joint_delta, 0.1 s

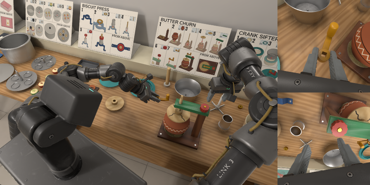R joints 122 17 -119 72 -72 35 107, 634 -186 293, 9 12 -99, -64 77 4, 56. L joints 67 36 -71 102 -49 -25 -89, 627 96 108, 51 -53 -68, -71 -70 2, 23. Torso joints 681. Camera 5 -251 931, 54 41 -74, 60 -80 -1

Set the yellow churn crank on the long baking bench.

R513463485515479519725500 L432500482473591458435477 T499
